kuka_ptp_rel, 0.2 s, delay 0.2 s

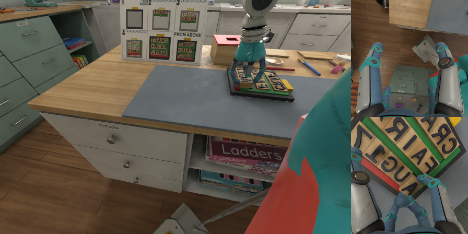R joints 32 95 -62 117 -101 69 88, 278 -502 49, -16 -12 -98, -60 80 0, 68, tips 0 -98 105, 29 0 126, 0 -17 79, -20 0 123. L joints 131 24 -88 34 -55 115 -48, 488 63 540, -1 0 -100, 0 -100 0, 126, tips 0 73 123, 73 0 123, 0 -73 123, -73 0 123. Torso joints 439. Base. Head -42 45. Camera 137 -54 274, 53 -47 -71, -67 -74 0

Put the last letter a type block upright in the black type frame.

R: PTP_REL {A1 -1.82, A2 1.75, A3 -0.19, A4 0.74, A5 -0.12, A6 -5.01, A7 -0.53}
R: GRIP(67.8)
